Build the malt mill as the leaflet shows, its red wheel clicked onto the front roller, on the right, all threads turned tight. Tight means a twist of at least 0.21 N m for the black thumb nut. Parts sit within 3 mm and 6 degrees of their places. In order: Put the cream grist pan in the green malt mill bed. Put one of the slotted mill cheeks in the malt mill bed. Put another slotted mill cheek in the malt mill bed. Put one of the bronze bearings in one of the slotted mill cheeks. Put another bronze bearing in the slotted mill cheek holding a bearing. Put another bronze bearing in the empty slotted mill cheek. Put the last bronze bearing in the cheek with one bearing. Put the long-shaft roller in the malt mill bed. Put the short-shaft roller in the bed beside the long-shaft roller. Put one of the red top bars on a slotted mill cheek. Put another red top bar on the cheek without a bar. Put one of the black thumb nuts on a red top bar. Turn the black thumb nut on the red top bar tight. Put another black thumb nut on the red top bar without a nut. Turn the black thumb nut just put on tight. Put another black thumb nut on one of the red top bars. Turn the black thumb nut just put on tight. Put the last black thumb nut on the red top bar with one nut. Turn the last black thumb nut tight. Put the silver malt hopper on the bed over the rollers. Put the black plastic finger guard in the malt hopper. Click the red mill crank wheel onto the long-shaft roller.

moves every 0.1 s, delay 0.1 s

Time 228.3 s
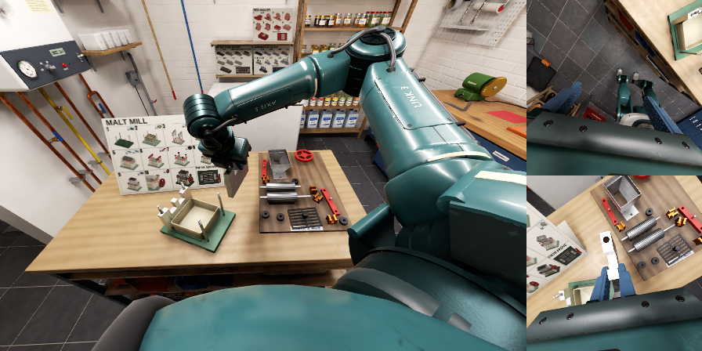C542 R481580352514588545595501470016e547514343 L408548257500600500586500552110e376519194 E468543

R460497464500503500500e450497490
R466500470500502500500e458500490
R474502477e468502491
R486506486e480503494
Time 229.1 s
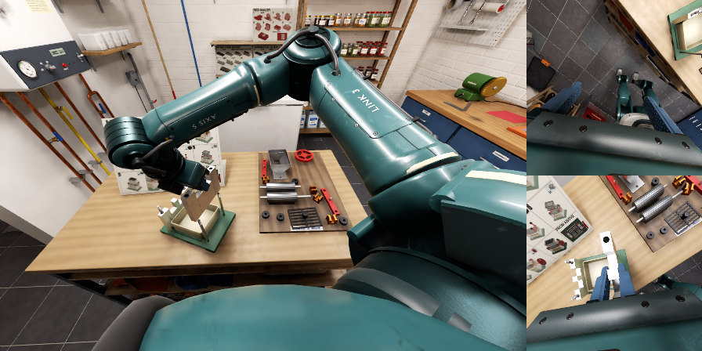C542 R462582336516588544594501466016e521514337 L408548257500600500586500552110e376519194 E468543

hold
R500499500
R501501500501501500500
R503503500
R503504500
R501504500
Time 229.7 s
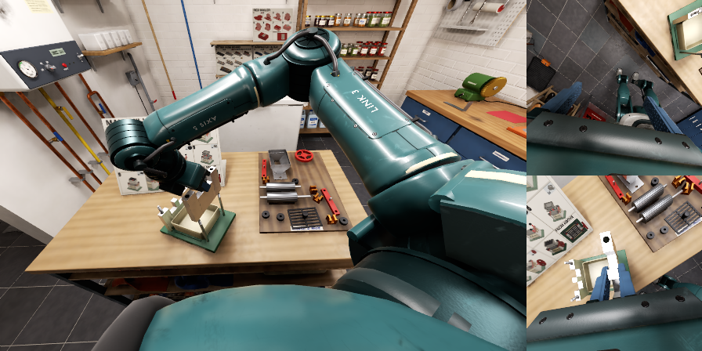C542 R463583336516588545594501465016e521515338 L408548257500600500586500552110e376519194 E468543

R500504499
R500504499
R500504500
R500504500
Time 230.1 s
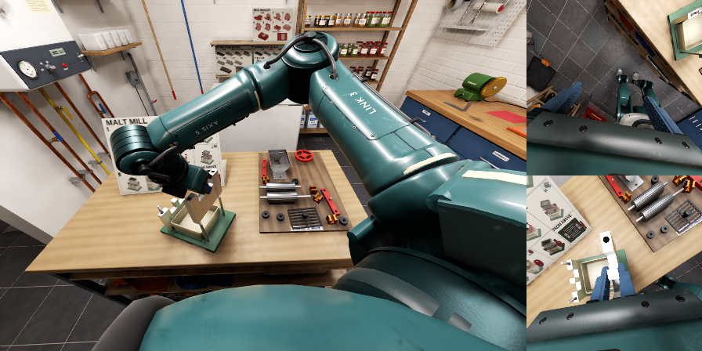C542 R463585336516588544594501465016e521516338 L408548257500600500586500552110e376519194 E468543

R500504500
R500504499
R500504499
R500504499
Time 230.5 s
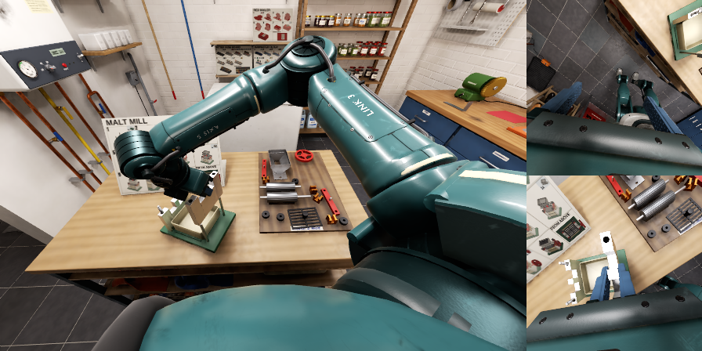C542 R463587336516588544594501465016e520517338 L408548257500600500586500552110e376519194 E468543

R500504500
R500504500
R500504500
R500504499
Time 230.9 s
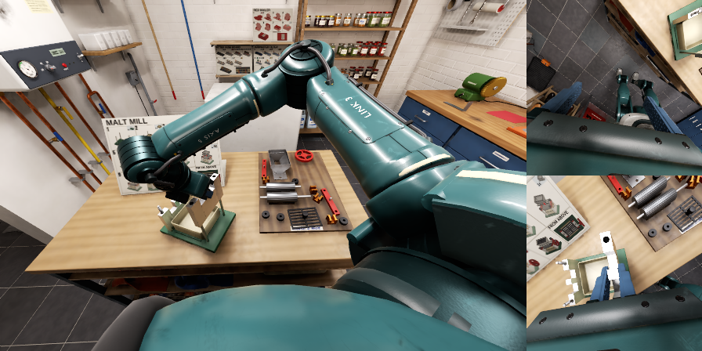C542 R463590336516588544594501465016e520518338 L408548257500600500586500552110e376519194 E468543

R500502499
hold
hold
hold
R500507500
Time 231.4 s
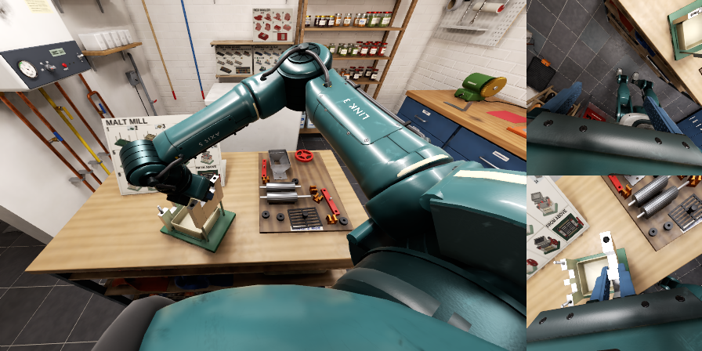C542 R463591336516588544594501465016e520519339 L408548257500600500586500552110e376519194 E468543

R500516500
R500525500
R500530499
R500533499
